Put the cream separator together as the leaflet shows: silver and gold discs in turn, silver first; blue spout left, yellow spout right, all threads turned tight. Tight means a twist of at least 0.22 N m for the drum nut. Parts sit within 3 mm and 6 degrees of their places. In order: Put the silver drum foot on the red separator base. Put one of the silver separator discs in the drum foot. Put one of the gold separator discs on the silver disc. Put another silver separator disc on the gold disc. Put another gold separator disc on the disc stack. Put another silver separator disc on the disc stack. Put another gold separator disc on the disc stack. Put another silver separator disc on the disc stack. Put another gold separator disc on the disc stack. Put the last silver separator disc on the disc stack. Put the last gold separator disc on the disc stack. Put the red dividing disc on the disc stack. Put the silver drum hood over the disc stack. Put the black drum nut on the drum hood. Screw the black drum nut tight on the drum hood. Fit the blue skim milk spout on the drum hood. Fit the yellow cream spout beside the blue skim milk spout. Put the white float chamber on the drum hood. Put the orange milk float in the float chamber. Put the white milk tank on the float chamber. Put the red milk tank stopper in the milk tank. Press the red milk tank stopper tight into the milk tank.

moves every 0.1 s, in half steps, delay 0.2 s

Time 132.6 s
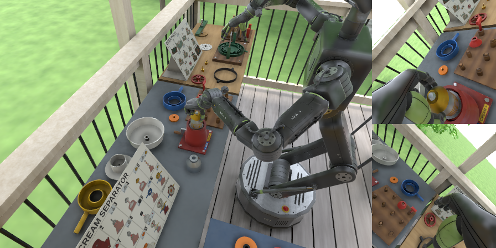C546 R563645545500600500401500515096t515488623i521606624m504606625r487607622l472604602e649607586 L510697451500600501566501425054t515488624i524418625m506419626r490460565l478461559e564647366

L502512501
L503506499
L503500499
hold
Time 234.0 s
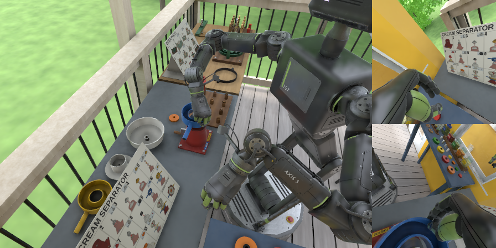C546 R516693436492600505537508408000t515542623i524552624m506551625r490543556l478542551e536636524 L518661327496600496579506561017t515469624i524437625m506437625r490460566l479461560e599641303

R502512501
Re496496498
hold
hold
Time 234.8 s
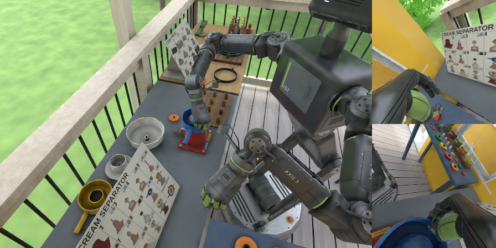C546 R516701436492600505538508408000t515542623i524552624m506551625r490543556l478542551e536638523 L518661327496600496579506561017t515469624i524437625m506437625r490460566l479461560e599641303

R503506499
R502506501
R502506501t506545468i494479489m497475483
R502508501
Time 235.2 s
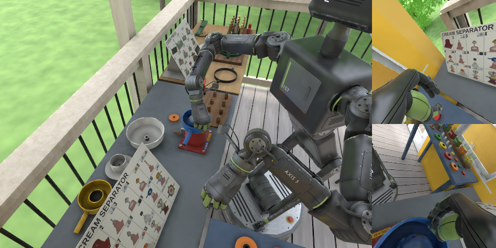C546 R516702436492600505537508407000t515542623i524552624m506551625r490543556l478542551e536639523 L518661327496600496579506561017t515469624i524437625m506437625r490460566l479461560e599641303

R502508501
R502506501
R502508501
R502496501
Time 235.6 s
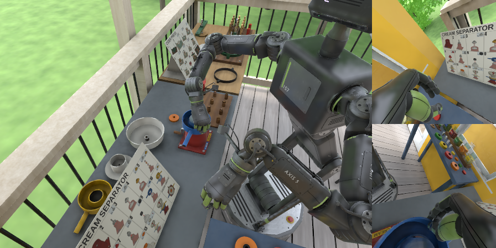C546 R516704436492600505537508407000t515542623i524552624m506551625r490543556l478542551e536640523 L518661327496600496579506561017t515469624i524437625m506437625r490460566l479461560e599641303

hold
R501496503
hold
hold
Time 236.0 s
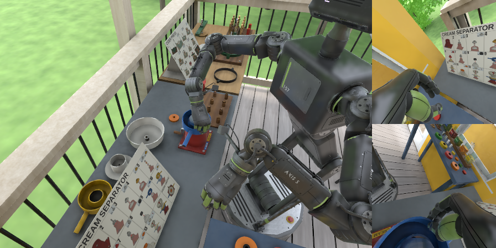C546 R516704436492600505537508407000t515542623i524552625m506551625r490543556l478542551e536640522 L518661327496600496579506561017t515469624i524437625m506437625r490460566l479461560e599641303

hold
R505498502502494501500
R507496503502490501500
R505496502
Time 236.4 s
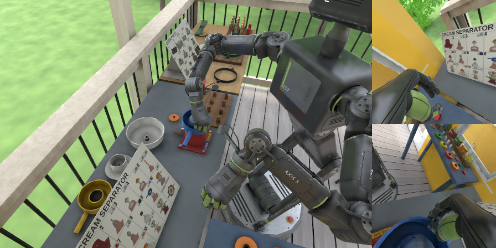C546 R516704436492600505537508407000t515542623i524552625m506551625r490543556l478542551e536640523 L518661327496600496579506561017t515469624i524437625m506437625r490460566l479461560e599641303

hold
hold
R502498501500500500500t502525488i497489495m499486492
Rt501500500i500499500m500499500
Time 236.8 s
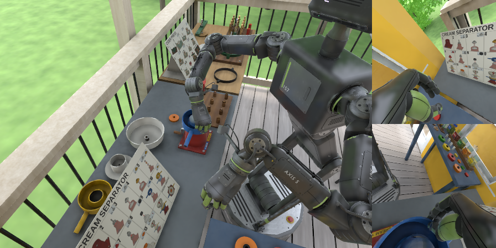C546 R517704436492600505541508409000t515542623i524552625m506551625r490543556l478542551e536640522 L518661327496600496579506561017t515469624i524437625m506437625r490460566l479461560e599641303

Rt500498500i500502500m501502500
Rt500497500i500505500m502504500
Rt500494500i501509500m501511500r500499502l500499501
Rt500492500i500509500m500511499r500500504l500500503
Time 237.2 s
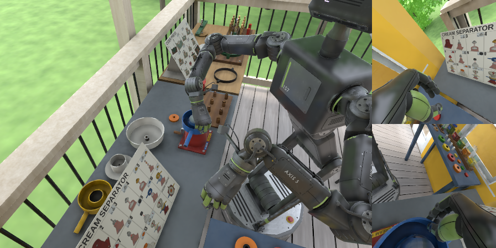C546 R517704436492600505541508409000t515539624i525553625m506552626r490543556l478542551e536640522 L518661327496600496579506561017t515469624i524437625m506437625r490460566l479461560e599641303

Rt500494501i499505501m500506500r500499504l500499503
Rl501498506
R504484502r500497504
R504462502r500498504l500500503
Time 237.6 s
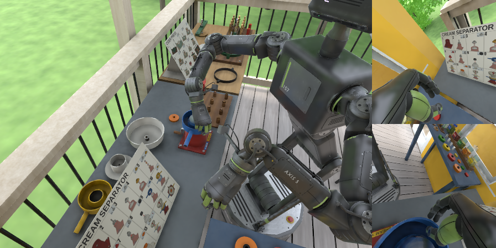C546 R517704436492600505541508409016t515532624i524562625m507563625r490543560l478541553e536640522 L518661327496600496579506561017t515469624i524437625m506437625r490460566l479461560e599641303

R502440501r500499504l500500502
R500426500r500500502
R498422490r500500502
R488426473498502499500
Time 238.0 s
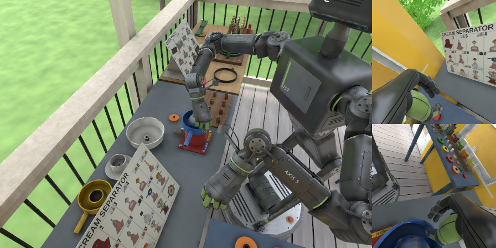C546 R517697437492600505541508409016t515531625i524562626m507562625r490540564l478540558e536637523 L518661327496600496579506561017t515469624i524437625m506437625r490460566l479461560e599641303

R478428451497506497500l501499501e468480459
R467424433497510497500e457472439
R461418421497510497500
R461418417495512496500
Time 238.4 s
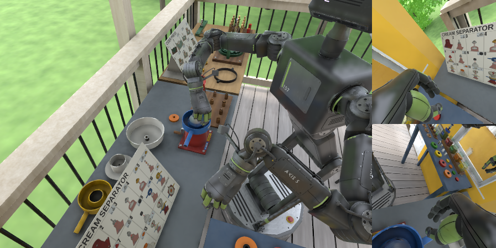C546 R514681431493600504539507408016t515531625i524562626m507562625r490540566l478539559e532632519 L518661327496600496579506561017t515469624i524437625m506437625r490460566l479461560e599641303

R462418417494514493500
R461420417494514495500
R461422417495512498500
R461422417495510498500
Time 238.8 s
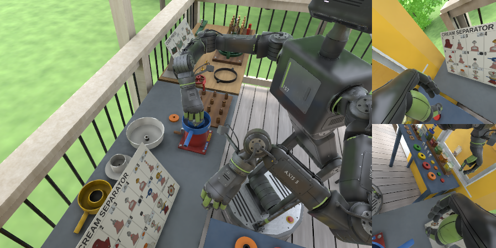C546 R505664413498600502530502405016t515531625i524562626m507562625r490540566l479539560e523626503 L518661327496600496579506561017t515469624i524437625m506437625r490460566l479461560e599641303

R465432427496510498500
R473448444496506498500e493466431
R483466464498504499500
R495484487
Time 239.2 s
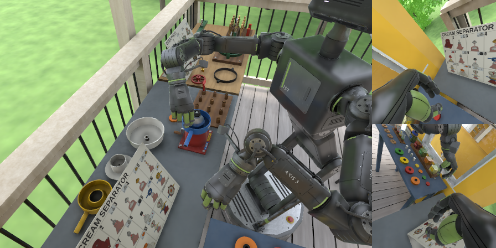C546 R496648395500600499522499403016t515531625i524562626m507562625r490540566l479539560e518619484 L518661327496600496579506561017t515469624i524437625m506437625r490460566l479461560e599641303

hold
hold
R500498504
Rt500499500i500502501m500499500
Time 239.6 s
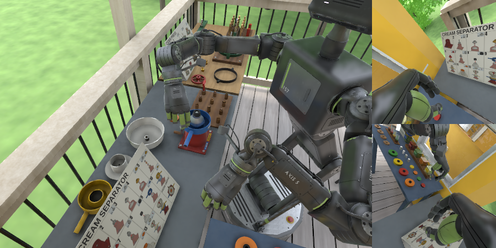C546 R494643390501600498521498402016t515531625i524562626m507562625r490540566l479539560e518615478 L518661327496600496579506561017t515469624i524437625m506437625r490460566l479461560e599642303

Rt499490502i499513503m499492494
Rt500475502i498528502m499482476
Rt500463499i495536498m499484461
Rt501466496i495531495m501491463
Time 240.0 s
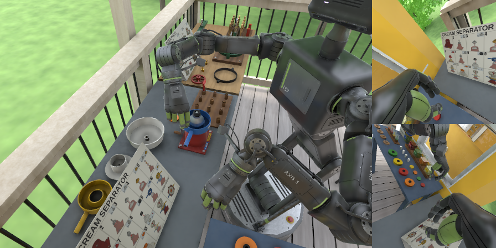C546 R494643390501600498520498402019t515529625i524565627m506560624r490540566l479539560e518615478 L518661327496600496579506561017t515469624i524437625m506437625r490460566l479461560e599642303

Ri494518496m501499474
hold
Rm500500493
Rt500499500i499500500m500500497
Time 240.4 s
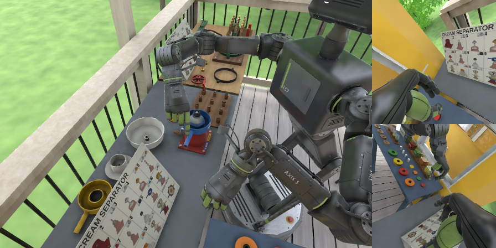C546 R494643390501600498521498402068t515491624i518604624m506544581r490540566l479539560e518615478 L518661327496600496579506561017t515469624i524437625m506437625r490460566l479461560e599642303

B500500499
B502502494
B505504485
B508507475
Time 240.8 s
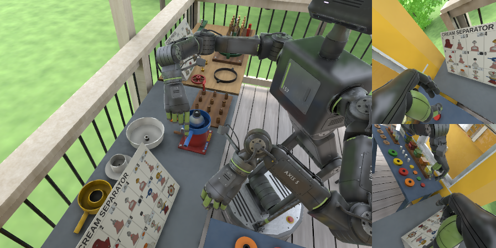C546 R494643390501600498520498402073t515488623i516606624m506544574r490540566l479539560e518615479 L518661327496600496579506561017t515469624i524437625m506437625r490460566l479461560e599642303

B510509466
R500500500 B513511458
B515513451
B518515444
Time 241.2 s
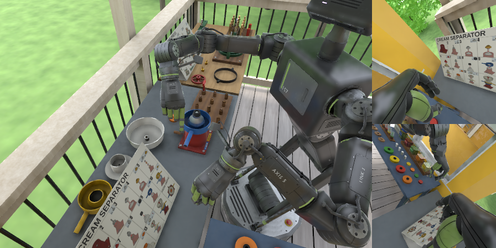C546 R490643396501600498514498401072t515488623i515606624m506544574r490540566l479539560e520615482 L509661331495600497583506555017t515469624i524437625m506437625r490460566l479461560e588642302

B520517437
B522518431
B523519426
B524520422
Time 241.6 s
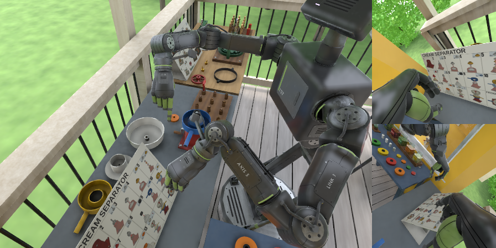C546 R481643410500600498497498400072t515488623i515606624m506544574r490540566l479539560e525616490 L490661343495600497591506541017t515469624i524437625m506437625r490460566l479461560e562642301

B525520420
B526520419
B526521419
B526521420
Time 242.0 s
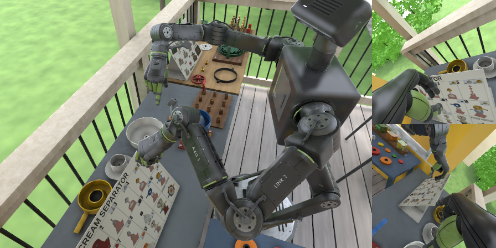C546 R473644433500600498474498403072t515488623i515606624m506544574r490540566l479539560e535616501 L466661365495600499598506519017t515469624i524437625m506437625r490460566l479461560e527642308

B525520421
B524519425
B522518429
B521517434
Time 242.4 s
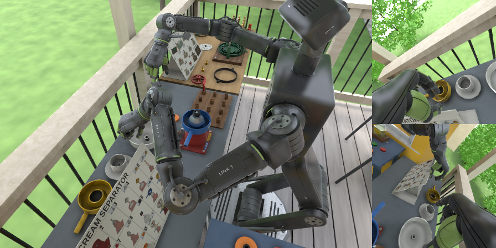C546 R470644457499600498451498413072t515488623i515606624m506544574r490540566l479539560e547616509 L447661394494600500600506494017t515469624i524437625m506437625r490460566l479461560e492642323

B519516439
B517514446
B514512454
B511510463
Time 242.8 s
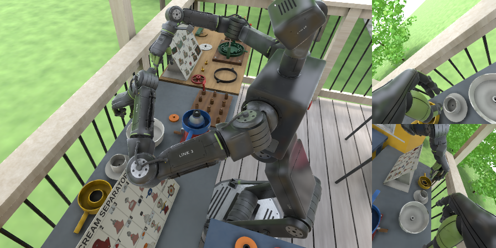C546 R473644478499600498435498424072t515488623i515606624m506544574r490540566l479539560e558616513 L437661421494600501596506474017t515469624i524437625m506437625r490460566l479461560e467642342

B509508471
B506505480
B503503490
hold
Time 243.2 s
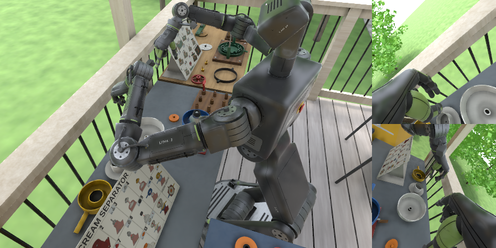C546 R476644490499600498426498433072t515488623i515606624m506544574r490540566l479539560e565615514 L434661437495600502593506463017t515469624i524437625m506437625r490460566l479461560e455642355

hold
hold
hold
hold
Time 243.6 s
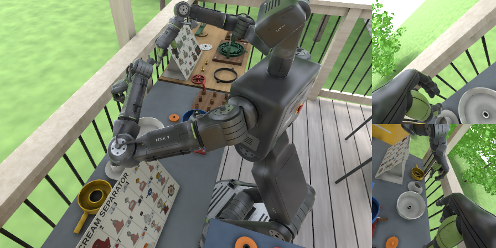C546 R477643492499600498425498434072t515488623i515606624m506544574r490540566l479539560e566615514 L434661439495600502592506461017t515469624i524437625m506437625r490460566l479461560e453642357

hold
Le494478493
Le490454487
Le490446487
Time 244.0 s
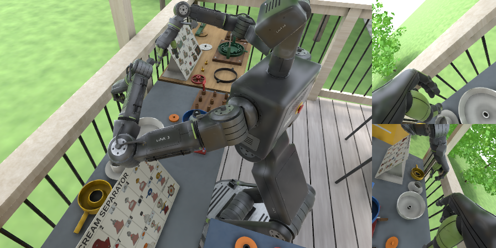C546 R477644492499600498425498434072t515488623i515606624m506544574r490540566l479539560e566615514 L434661439495600502592506461017t515469624i524437625m506437625r490460566l479461560e453642357

Le492448488
L503498499e494450489
Le496450494
Le497450492
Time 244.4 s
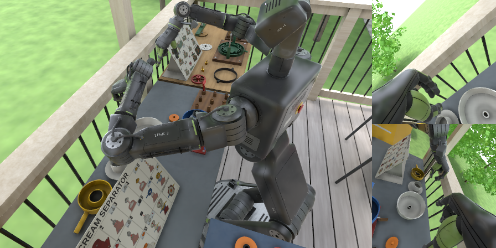C546 R477644492499600498425498434072t515488623i515606624m506544574r490540566l479539560e566615514 L434661439494600502592506461017t515469624i524437625m506437625r490460566l479461560e451631354

Le497450497
Re498496499 Le501452498
L503496499e503448499
Le504452502
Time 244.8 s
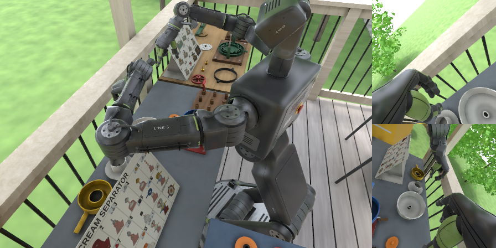C546 R477644492499600498425498434072t515488623i515606624m506544574r490540566l479539560e566615514 L434661439495600502592506461017t515469624i524437625m506437625r490460566l479461560e450620352

Le505452504
Le506448505
L503498499e508450506
Le507462508
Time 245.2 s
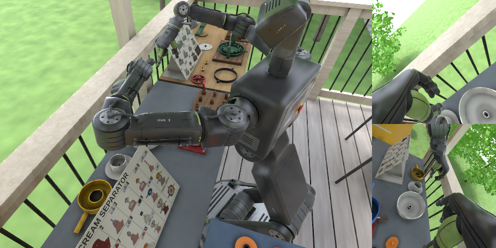C546 R477643492499600498425498434072t515488623i515606624m506544574r490540566l479539560e566615514 L434661439495600502592506461017t515469624i524437625m506437625r490460566l479461560e451609352

hold
hold
hold
Rt500514502i500491502 L485516474500494500500
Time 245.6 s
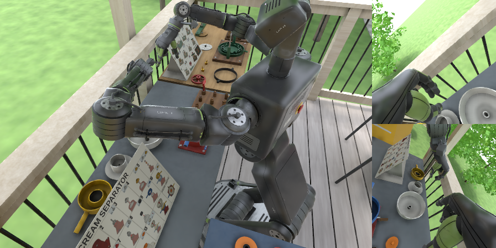C546 R477644492499600498425498434072t515488623i515606624m506544574r490540566l479539560e566615514 L434661439495600502592506461017t515469624i524437625m506437625r490460566l479461560e453602352

Rt500517502i500489502 L469536447498488499500
Rt500515501i500488501 L458550428499484497500
Rt500509500i500489500 L454554422500482496500
Rt500509499i500489499 L451556419498478495500e509528451
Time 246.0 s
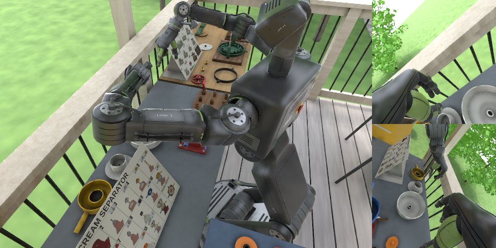C546 R477644492499600498425498434058t515499625i515598626m506544574r490540566l479539560e566615514 L430665434495600501594505465017t515469624i524437625m506437625r490460566l479461560e453604348

Rt500511500i500489500 L451558419498474495500e509522460
Rt500511500i500488500 L452556422500472496500e509524465
Rt500510500i500488500 L452556422500470496500e509524471
Rt500509500i500488500 L451556419498470495500e507520479
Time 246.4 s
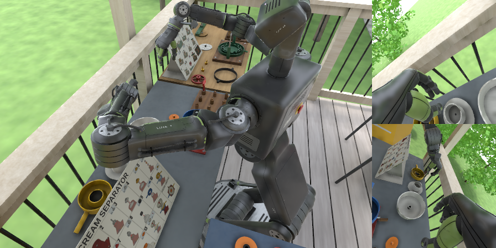C546 R477643491499600498425498434038t515511624i516584625m506544574r490540566l479539560e566615514 L420677417499600500598501481017t515469624i524437625m506437625r490460566l479461560e455611337

Rt500509500i500493500 L451556419498470495500
Rt500502500i500495500 L452556417500468496500
Rt500504500i500496500 L452556422502470496500
Rt500505499i500493499 L453556420501470494500
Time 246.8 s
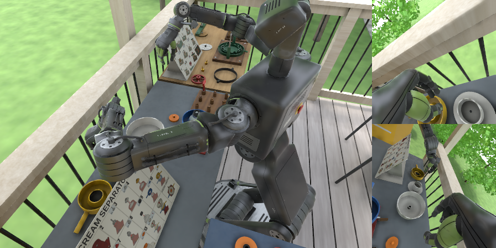C546 R477644492499600498425498434020t515523625i516570625m506544574r490540566l479539560e566615514 L408691399504600500600496503017t515469624i524437625m506437625r490460566l479461560e456616331

Rt501521494i502479494m500500498r500500498l500501498 L452554422501470494500
Rt500509498i500492498m500500499r500500499l500500499 L451554419502472496500
Rt500496501i499506501m500500501r500500501l500500501 L452554422502474496500
Rr500500501l500500501 L451556419502476496500
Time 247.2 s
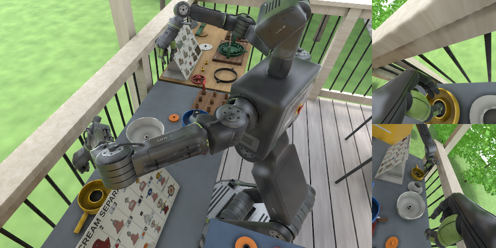C546 R477643492499600498425498434007t515531623i516561624m506544574r490540566l479539559e566615514 L397704382508600502596491526017t515469624i524437625m506437625r490460566l479461560e457620329

Ri499509502m500500501 L454554422501480498500
L461544435501486498500
L470532449500490500500
L484516473
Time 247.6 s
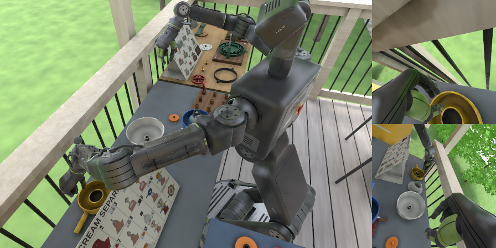C546 R477644492499600498425498434012t515528624i515566625m506544575r490540566l479539560e566615514 L387716364511599505590488542017t515469624i524437625m506437625r490460566l479461560e456625332

hold
hold
L504496500
hold
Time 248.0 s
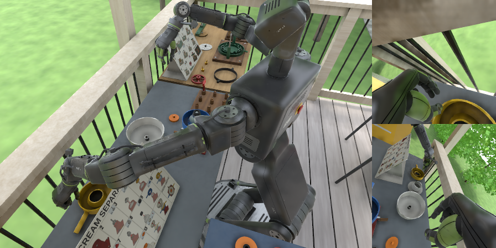C546 R477644492499600498425498434014t515527624i515566625m506544574r490540566l479539559e566615514 L382721357511599506588487546017t515469624i524437625m506437625r490460566l479461560e456629334

hold
R504498500
L505498502
hold
L504496500
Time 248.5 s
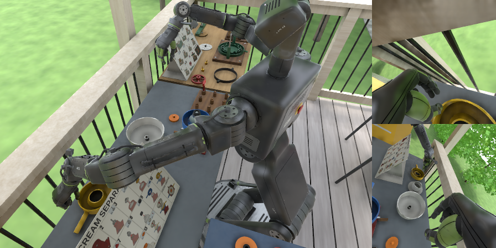C546 R477644492499600498425498434014t515527624i515566625m506544574r490540566l479539559e566615514 L382721357511599506588488546017t515469624i524437625m506437625r490460566l479461560e456629334

hold
hold
L506504505
L509514509503498499500
L509522509
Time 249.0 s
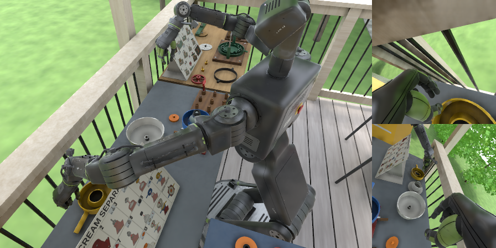C546 R477644492499600498425498434014t515527624i515566625m506544574r490540566l479539559e566615514 L382721358511599505588488546017t515469624i524437625m506437625r490460566l479461560e456629334

L506526505
L505530502
L504528502
L504518500
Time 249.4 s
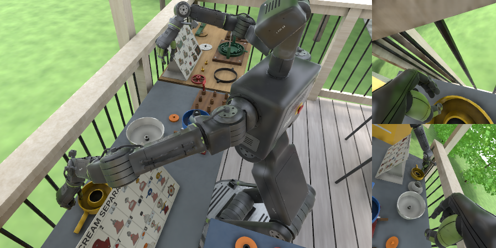C546 R477644492499600498425498434014t515527624i515566625m506544574r490540566l479539559e566615514 L384726359512599507587486547017t515469624i524437625m506437625r490460566l479461560e455631336

L504510500
hold
hold
R504498500
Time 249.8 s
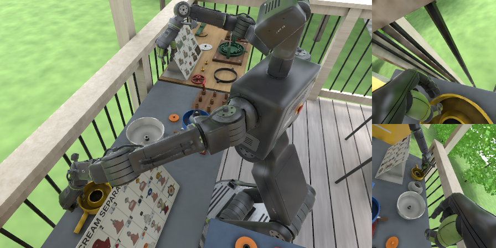C546 R477644492499600498425498434014t515527624i515566625m506544574r490540566l479539559e566615514 L384732359512599507587487547017t515469624i524437625m506437625r490460566l479461560e455634339

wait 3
Lt500495500i500504500m500504500
hold
Lt500495500i500504500m500504500
Lt500495500i500504500m500504500
Lt500496500i500504500m500504500
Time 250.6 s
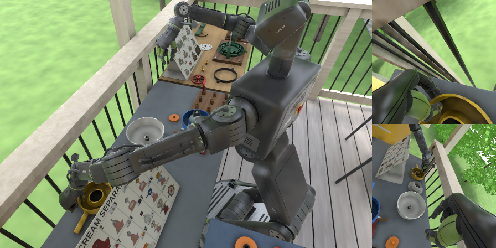C546 R477644492499600498425498434014t515527624i515566625m506544574r490540566l479539559e566615515 L384732359512599507587487547012t515466624i524440625m506440625r490460566l479461560e455634339

Lt500496500i500504500m500504500
Lt500496500i500505500m500505500
Lt500496500i500505500m500505500
Lt500499500i500501500m499500500
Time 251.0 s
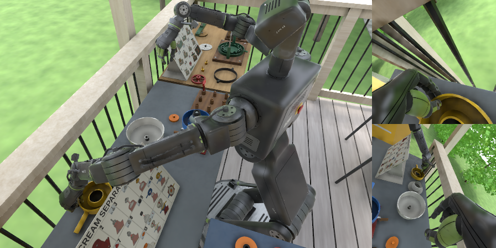C546 R477644492499600498425498434014t515527624i515566625m506544574r490540566l479539559e566615515 L384732359512599507587487547002t515461624i524445625m506444625r490460566l479461560e455634339

Lt502479491i498508496m499508495r500500498l500500498
Lt505461477i495517491m498516489r500500497l501500497
Lt508452465i494524486m498523484
Lt508455466r500500497l501499497
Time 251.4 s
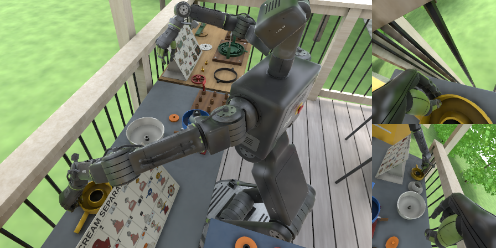C546 R477644492499600498425498434014t515527624i515566625m506544574r490540566l479539559e566615515 L384732359512599507587487547000t515459625i524447625m506447625r490460566l479461560e455634339

Lt508454466i492523487m497524484r500500497
Li493525486l501500498
L502494501t508455467r500500497l500500498
hold
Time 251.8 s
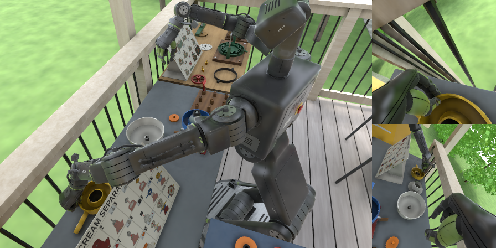C546 R477644492499600498425498434014t515527624i515566625m506544574r490540566l479539559e566615515 L384732359512599507587487547000t515457623i523447625m506447624r490460562l479460556e455634339

Lr500500497l500500498
hold
Lr500499498l500499498
L504490502
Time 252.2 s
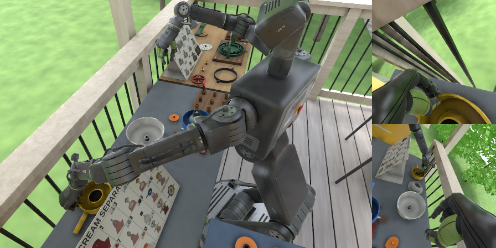C546 R477644492499600498425498434014t515527624i515566625m506544574r490540566l479539559e566615515 L383732359511599507588487547000t515457623i524448625m506447624r490460559l479460553e455634339

L508472506500502500500
L511448514500504500500r499499499l500499499e501468483
L517418530500508500500e502456475
L524400548500512500500e507454470
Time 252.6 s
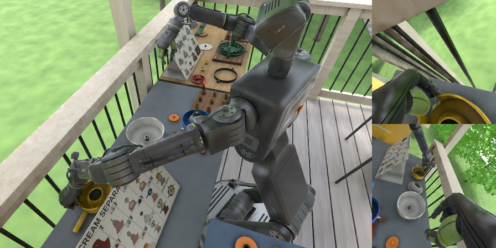C546 R477644492499600498425498434014t515527624i515566625m506544574r490540566l479539559e566615515 L384728360511599506588487546000t515457623i524448625m506447624r491459557l479459552e455633338

L531394562501516498500r500498499
L533400567499520497500
L537406574499526497500
L541412580501530498500
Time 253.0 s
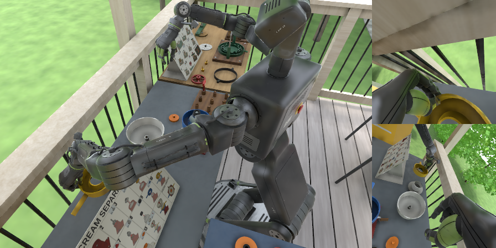C546 R477644492499600498425498434014t515527624i515566625m506544574r490540566l479539559e566615515 L389708371512599505592487537000t515457623i524448625m506447624r490458556l478459551e457623331

L545418586500534500500
L550426590500538500500
L554434594501542498500e489478524
L557442593501544498500e490474528
